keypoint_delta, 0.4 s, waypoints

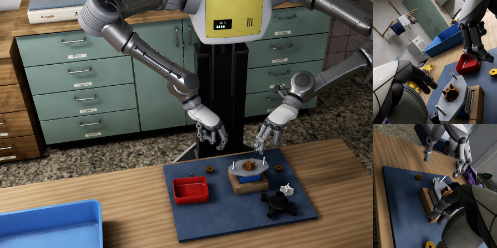R 55 943 1170, 0 100 0, 82 0 -57, 53, tips 13 16 134, 26 85 135, 6 86 135, -11 43 71. L 239 920 1111, -18 95 -24, 65 30 70, 87, tips 10 1 134, 26 -103 135, 7 -103 135, -11 -43 71. Base. Camera 1061, -2 59 80, 100 3 0

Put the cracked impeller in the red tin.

R545490464503500497496500502t500500500i500500500m500500500r500500500 L502561539480503489495480475t500501500i500499500m500499500r500500500 B500500500
